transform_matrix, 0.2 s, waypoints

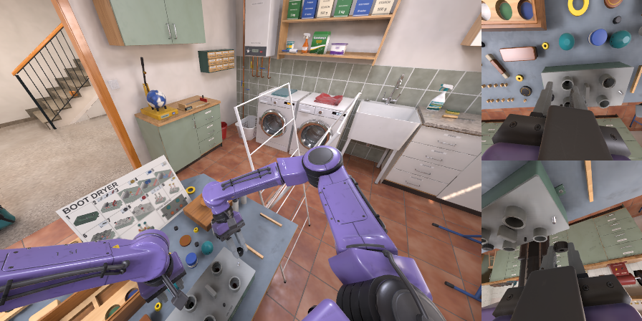R 367 -181 159, -61 -9 -79, 15 -99 0, 25. L 361 39 179, 0 0 -100, 16 -99 0, 35. Base. Camera 125 -44 745, 69 -41 -59, -50 -86 0
right matrix: 0.781 0.155 -0.606 0.367 0.123 -0.988 -0.094 -0.181 -0.613 -0.001 -0.790 0.159; gripper: 0.025
left matrix: 0.988 0.156 0.000 0.361 0.156 -0.988 0.005 0.039 0.001 -0.005 -1.000 0.179; gripper: 0.035
base: 0.000 0.000 0.000

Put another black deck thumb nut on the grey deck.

right matrix: 0.789 0.038 -0.613 0.363 0.031 -0.999 -0.023 -0.177 -0.613 -0.001 -0.790 0.139; gripper: 0.001
left matrix: 0.988 0.156 -0.001 0.362 0.156 -0.988 0.005 0.040 0.000 -0.005 -1.000 0.179
